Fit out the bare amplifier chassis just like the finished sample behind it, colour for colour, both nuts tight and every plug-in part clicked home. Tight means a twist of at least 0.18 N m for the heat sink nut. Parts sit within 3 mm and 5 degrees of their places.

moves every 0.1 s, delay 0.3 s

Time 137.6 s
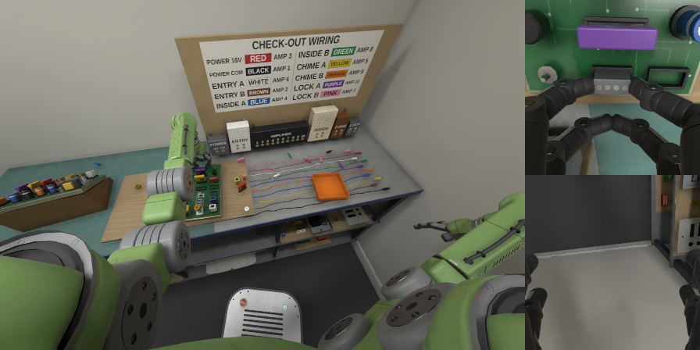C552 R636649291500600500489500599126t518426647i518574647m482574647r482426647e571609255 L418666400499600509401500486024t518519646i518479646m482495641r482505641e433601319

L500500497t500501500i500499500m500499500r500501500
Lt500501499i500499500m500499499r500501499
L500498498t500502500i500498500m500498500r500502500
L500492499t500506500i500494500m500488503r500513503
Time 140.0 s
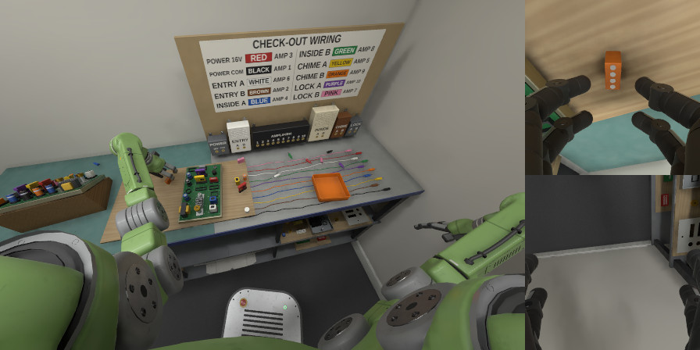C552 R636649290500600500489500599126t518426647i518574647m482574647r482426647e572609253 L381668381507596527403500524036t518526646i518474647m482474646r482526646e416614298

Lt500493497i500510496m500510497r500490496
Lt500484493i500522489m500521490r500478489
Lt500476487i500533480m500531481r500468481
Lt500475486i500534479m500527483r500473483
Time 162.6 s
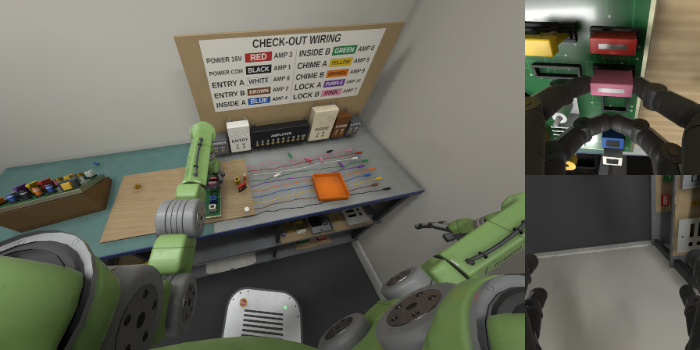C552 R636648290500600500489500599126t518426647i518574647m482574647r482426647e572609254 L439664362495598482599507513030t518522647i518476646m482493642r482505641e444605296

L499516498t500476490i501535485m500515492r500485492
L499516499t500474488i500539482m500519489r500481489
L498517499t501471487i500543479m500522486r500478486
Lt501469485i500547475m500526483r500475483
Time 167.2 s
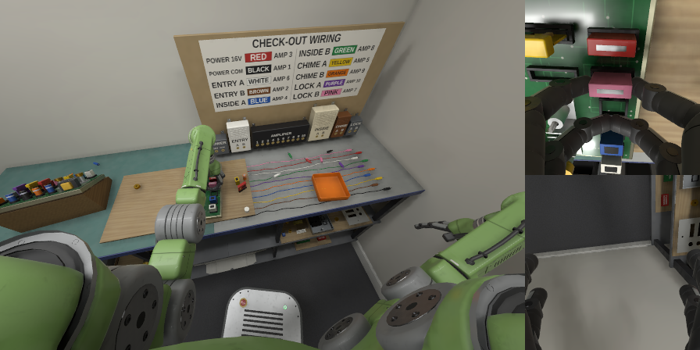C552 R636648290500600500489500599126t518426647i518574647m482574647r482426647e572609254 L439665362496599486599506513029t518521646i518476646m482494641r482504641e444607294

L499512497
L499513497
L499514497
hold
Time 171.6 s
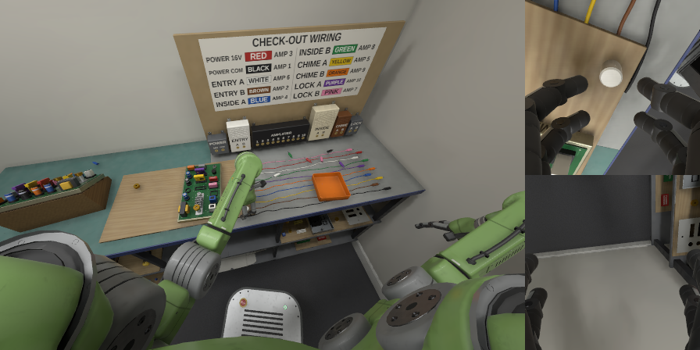C552 R636647290500600500489500599126t518426647i518574647m482574647r482426647e572609254 L474668335485598491550500414043t518529646i518470647m482471646r482529647e455616270

Lt500489500i500512500m500512500r500488500
Lt500497499i500505498m500505498r500495498
Lt500488495i500518492m500517492r500483492
Lt500479489i500531482m500527484r500473484
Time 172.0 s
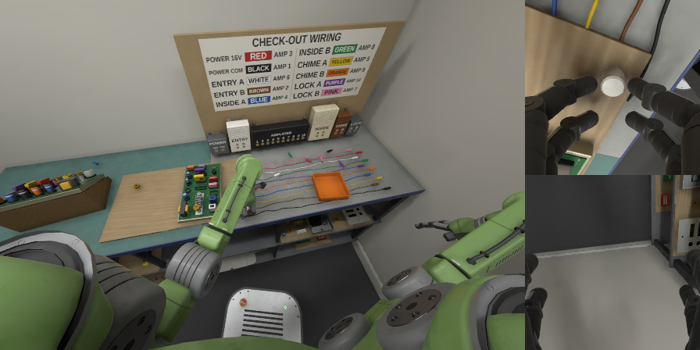C552 R636648290500600500489500599126t518426647i518574647m482574647r482426647e572609254 L474671336485599491551500414020t518518646i518482647m482482647r482517647e455617270

Lt500475486i500535479m500529482r500471482
Lt500475487i500534480m500523486r500477486
Lt500474487i500535481m500524486r500476486
Li500536480
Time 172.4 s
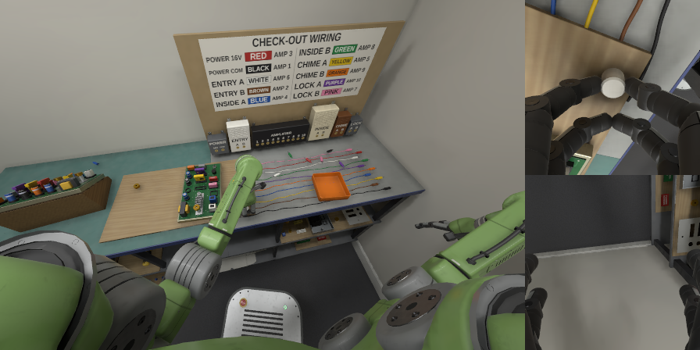C552 R636648290500600500489500599126t518426647i518574647m482574647r482426647e572609254 L474671336485599492551500414015t518516646i518484645m482495641r482505642e455617270

hold
L499498499
L497488502500502500500
L493478507500506500500
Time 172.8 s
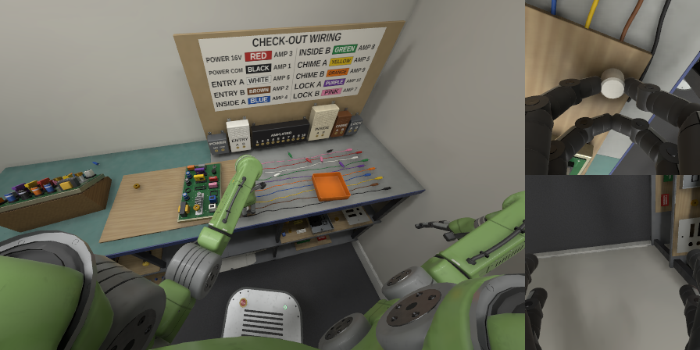C552 R636648290500600500489500599126t518426647i518574647m482574647r482426647e572609254 L474671336485599492551500414015t518515645i518484645m482495642r482505642e455617270

L483473522500518500500
L471475537500530500500
L465479547500536500500e497495531
L463484551500539500500
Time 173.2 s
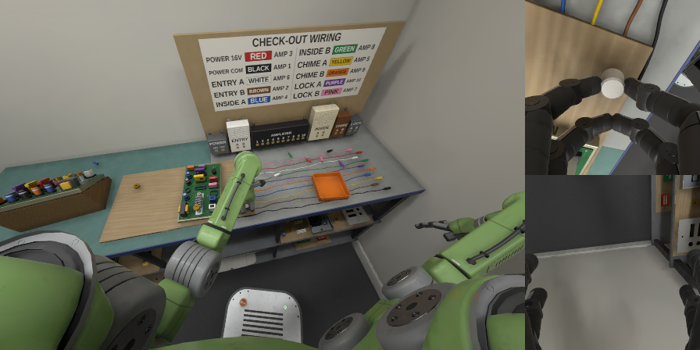C552 R636648290500600500489500599126t518426647i518574647m482574647r482426647e572609254 L472665339484599493544500410015t518515645i518484645m482495642r482505642e455614273

L463491552501541500500
L464497551501541500500
L464498551502541501500
L465497551502540501500
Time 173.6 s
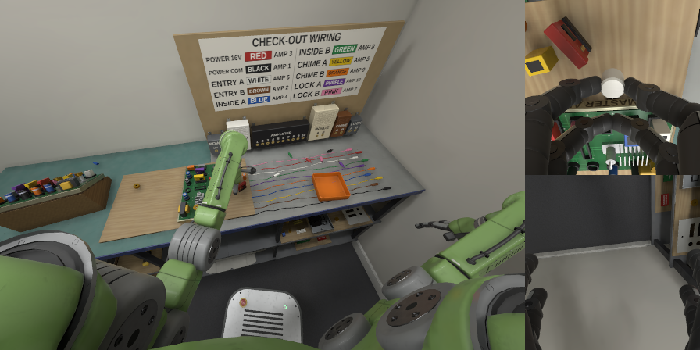C552 R636647290500600500489500599126t518426647i518574647m482574647r482426647e572609254 L457657360483599501490499401015t518515645i518484645m482495642r482505642e453614288

L466497550502540500500
L468500548502539500500
L474507539502532500500
L481512527502523500500
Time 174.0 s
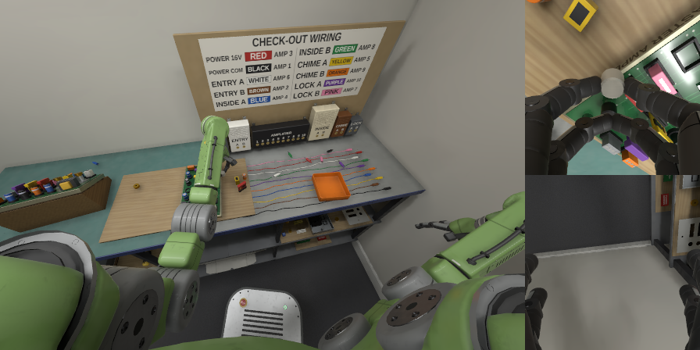C552 R636647290500600500489500599126t518426647i518574647m482574647r482426647e572609254 L442656383487599510434499425015t518515645i518484646m482495642r482505642e447613304

L490509513502513500500
hold
hold
hold
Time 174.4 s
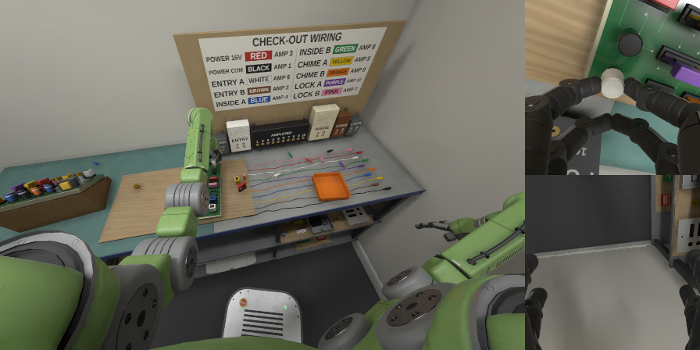C552 R636647289500600500489500599126t518426647i518574647m482574647r482426647e572608253 L433659398493599514409500459015t518515645i518484646m482495642r482505642e442609313

L500500499501500500500
hold
L500500500t501471484i500541475m500529480r500471480
L501499500t501470483i499542473m500530479r500469479
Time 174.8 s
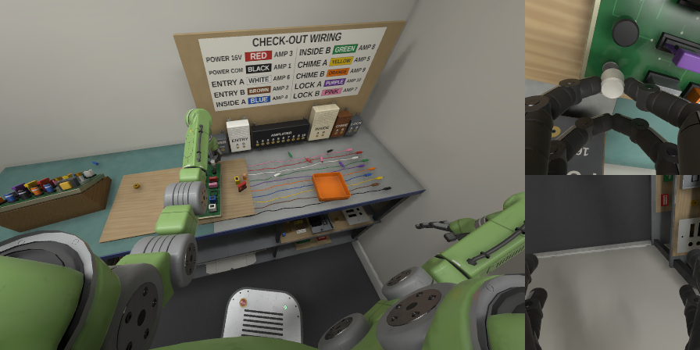C552 R636647290500600500489500599126t518426647i518574647m482574647r482426647e572609254 L432660399493598516408500460015t518515645i518484646m482495642r482505642e441610313

L502501500i499543472m500531478r500469478
L501504499500500501500t500470482
L499506498
L499507499
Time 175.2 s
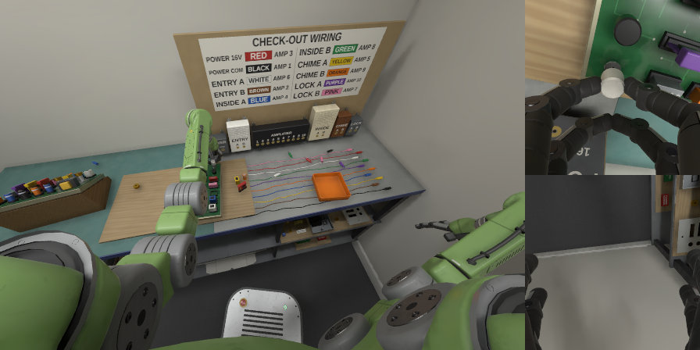C552 R636647290500600500489500599126t518426647i518574647m482574647r482426647e572608253 L433660399493598516408500460015t519515645i518484645m482495642r482505642e442610312

L499509499
L500512499
L500513499
L500514499
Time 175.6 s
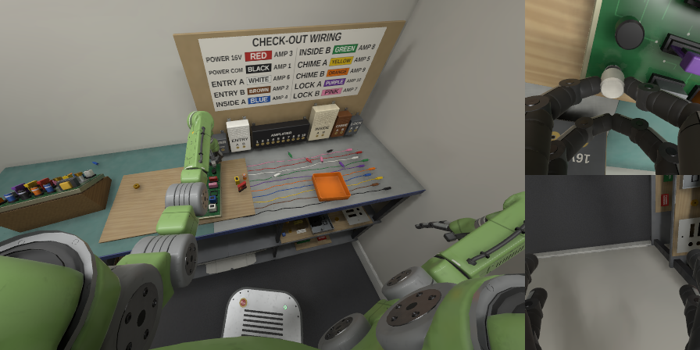C552 R636647290500600500489500599126t518426647i518574647m482574647r482426647e572609254 L433662399492598516408499460014t519515645i518484645m482495642r482505642e442611313

L500514499
L500512499
L500512499
L500512499
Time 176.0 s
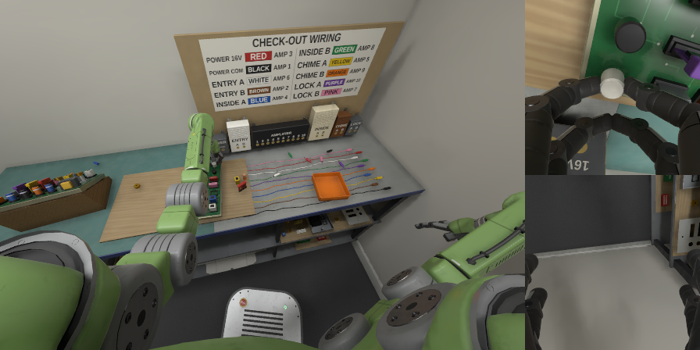C552 R636648290500600500489500599126t518426647i518574647m482574647r482426647e572609255 L433665400492598517408499460014t519515645i518484645m482495642r482505642e442611314

hold
hold
L499502500t500484494i500524490m500517491r500483491
L500502499t500499500i500501500m500501500r500499500
L500503499t500501500i500499500m500499500r500501500
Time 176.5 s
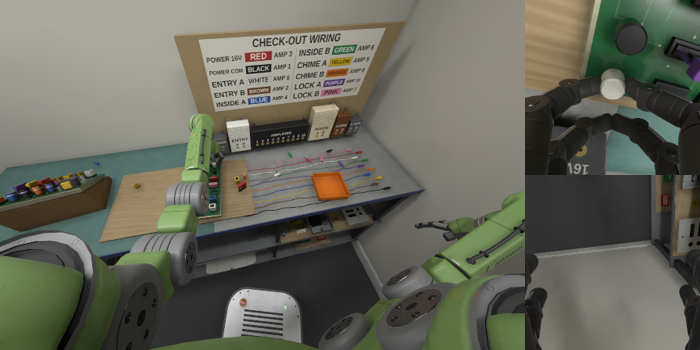C552 R636648290500600500489500599126t518426647i518574647m482574647r482426647e572609255 L433665400492598517408500461014t519515645i518485645m482495642r482505642e442611314

L500501499t500501500i500499500m500499500r500501500
Lt500501499i500498500m500499499r500501499
L500499499500500499500t500501500i500498500m500498500r500502500
L500491498t500509500i500491500m500486502r500514502
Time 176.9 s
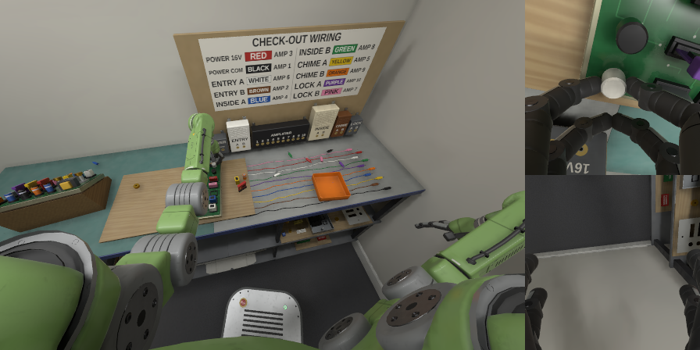C552 R636647290500600500489500599126t518426647i518574647m482574647r482426647e572608254 L433665399492598516408499461019t519518645i518483645m482493643r482507643e442611313

L498483498500499500500t500513501i500491501m500483503r500517503
L487481495500497500500t500510501m500484503r500516503
L473483491500495500500t500502501i500496501m500490502r500510502
L457487486500492500500
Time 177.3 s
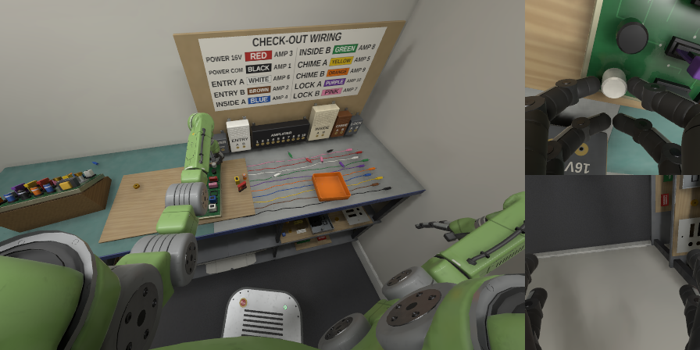C552 R636647290500600500489500599126t518426647i518574647m482574647r482426647e572608253 L433662399493598516408500460029t519523646i518478646m482486644r482514644e442610312

L445492482501489500500m500497501r500503501
L440500481501488500500
L440505481500488500500
L441509481500488500500
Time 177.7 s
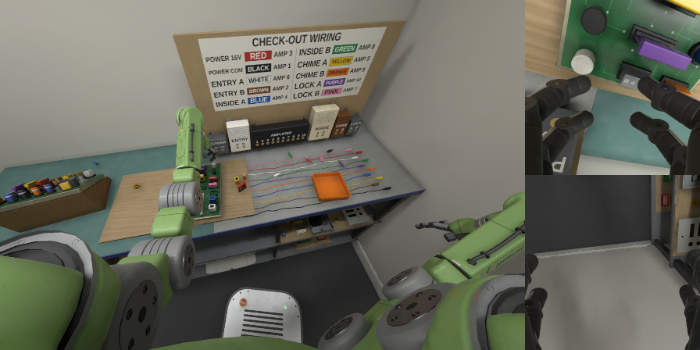C552 R636647290500600500489500599126t518426647i518574647m482574647r482426647e572608253 L419656395491598516413500451040t519528647i518473647m482473646r482526646e434610309

L441511481500488501500
L441510480500488501500
L441508481501488501500
L441508481501488501500
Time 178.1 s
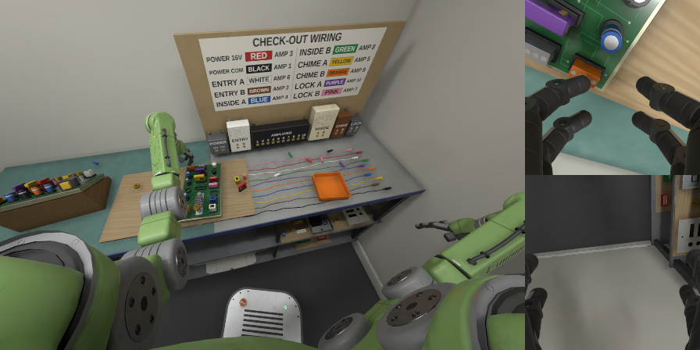C552 R636647290500600500489500599126t518426647i518574647m482574647r482426647e572608254 L393659387489598514423501436039t519528647i518473647m482472647r482527647e424611306

L442508481500488501500
L442507480500488501500
L444507481501489501500
L454508485501491501500
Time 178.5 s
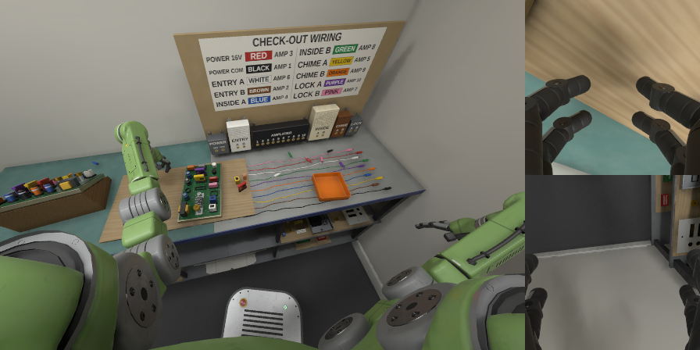C552 R636647290500600500489500599126t518426647i518574647m482574647r482426647e572608254 L366663379486598512436501423039t519528647i518473647m482472647r482527647e412608305

L467508489501493501500
L484504494
L497500498500499501500
L501499499
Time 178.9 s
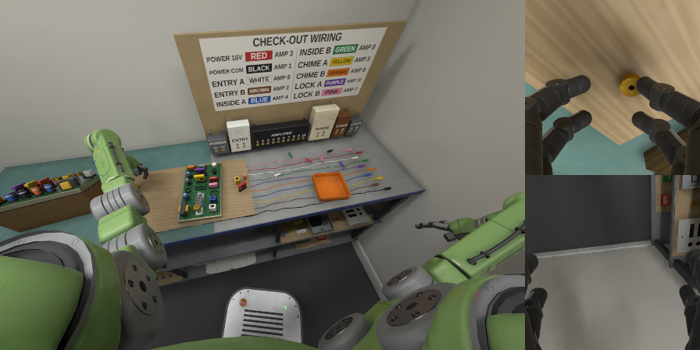C552 R636647290500600500489500599126t518426647i518574647m482574647r482426647e573608254 L344667372485598510449501414039t519528647i518473647m482472647r482527647e401602305

hold
hold
hold
L501504499t500494500i500506500m500506500r500494500
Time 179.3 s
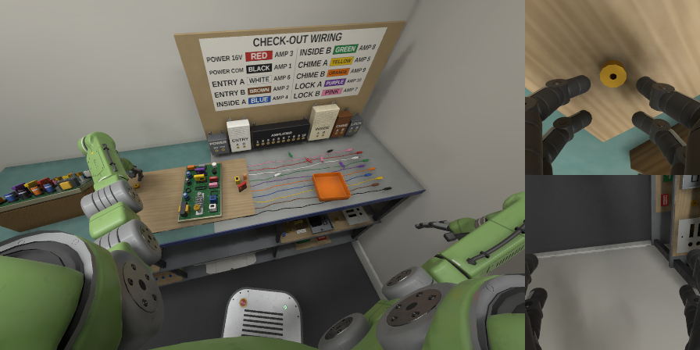C552 R636647290500600500489500599126t518426647i518574647m482574647r482426647e572608254 L341668371484598510450500413039t519528647i518473647m482472647r482527647e400602305

L502509499500500501500t500489500i500511500m500512500r500488500
L502509499t500488500i500512500m500512500r500487500
L501505499t500497499i500504499m500504499r500495499
L501502499t500493497i500510496m500510496r500490496
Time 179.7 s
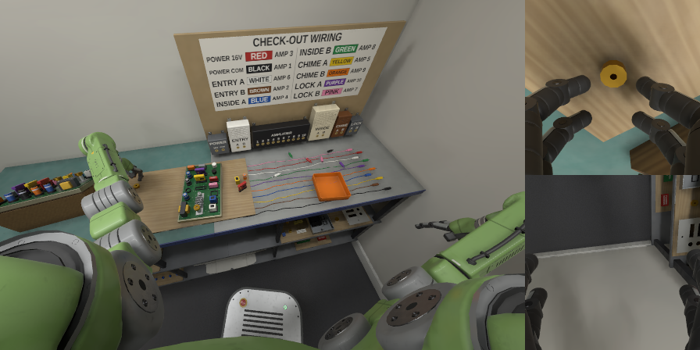C552 R636647290500600500489500599126t518426647i518574647m482574647r482426647e572609254 L342669371484598510450500413034t519525647i518475647m482475647r482525647e400603305

Lt500488495i500517493m500515493r500485493
Lt500486495i500520493m500518493r500483493
Li500519493m500512495
Lm500508497
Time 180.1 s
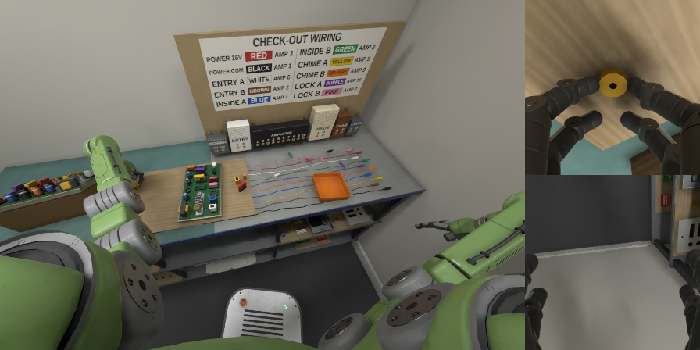C552 R636647290500600500489500599126t518426647i518574647m482574647r482426647e572609254 L342672371483598510450500413020t519518646i518482646m482486645r482513645e400603305

L502498498500499500500
L511492495500490500500e509511497
L523485492500480500500
L537483487500468500500
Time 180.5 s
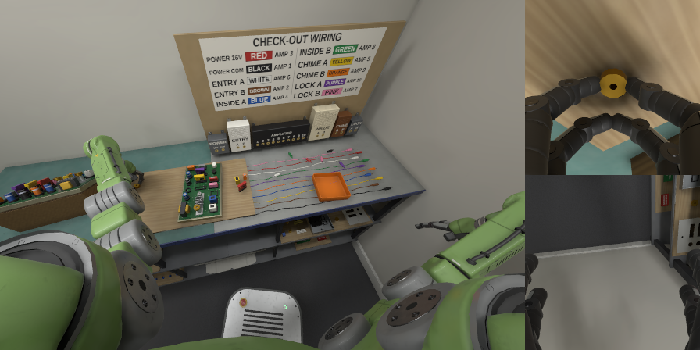C552 R636647290500600500489500599126t518426647i518574647m482574647r482426647e572609254 L342672371483598510451500413018t519517646i518483646m482494642r482506642e401604305

L547483483500458500500
L553484482500453499500
L554485482500452499500
L554487483499453499500
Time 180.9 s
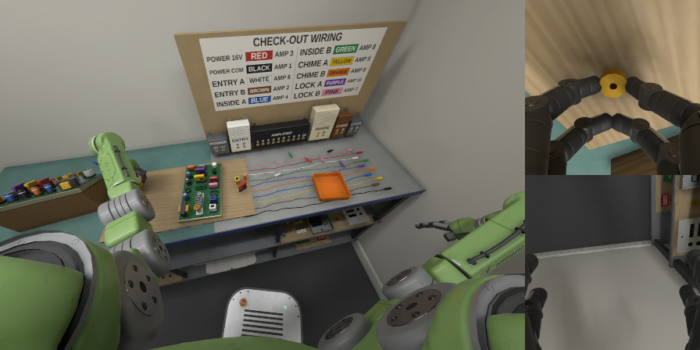C552 R636647290500600500489500599126t518426647i518574647m482574647r482426647e572608253 L354666367480598503486500401018t519517646i518483646m482494642r482506642e412611300

L555489483499453499500
L556490484499452499500
L557490484499452498500
L558491485500453498500
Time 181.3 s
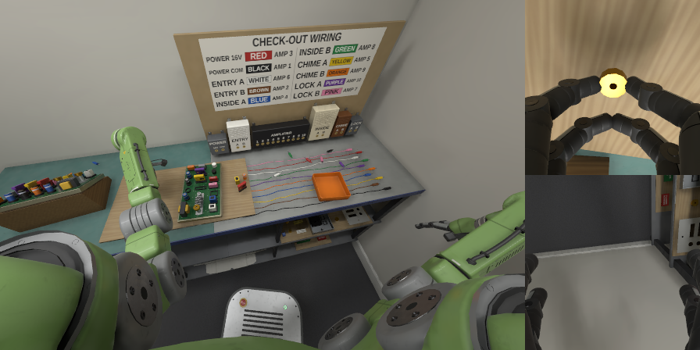C552 R636647290500600500489500599126t518426647i518574647m482574647r482426647e572608254 L377660359483598491553502415018t519517646i518483646m482494642r482506642e423610296

Re500501500 L558491486499453499500e519480488
L559490487499452498500
L557491488500454498500e516492487
L546499490499462499500e512506489
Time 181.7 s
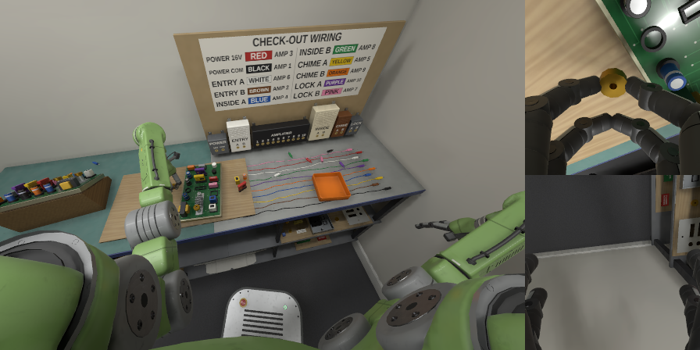C552 R636647290500600500489500599126t518426647i518574647m482574647r482426647e572609254 L403656353493598483596502471018t519517646i518483646m482494642r482506642e433602290

L532506494499473499500e508507493
L517505497499485498500e504502497
hold
hold
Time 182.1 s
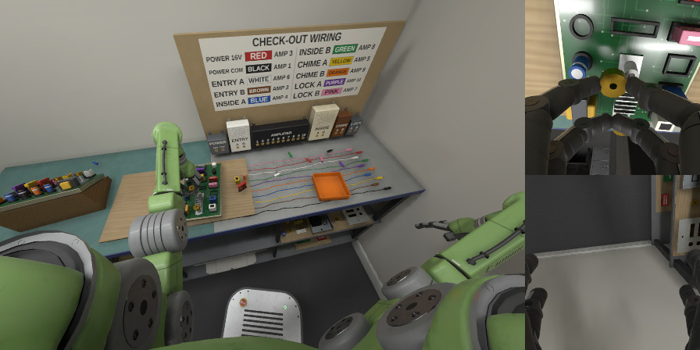C552 R636647290500600500489500599126t518426647i518574647m482574647r482426647e572609254 L425654348504598483595501531018t519517646i518483646m482494642r482506642e438601284

hold
L499502499
L499504499
L499504499500500499500
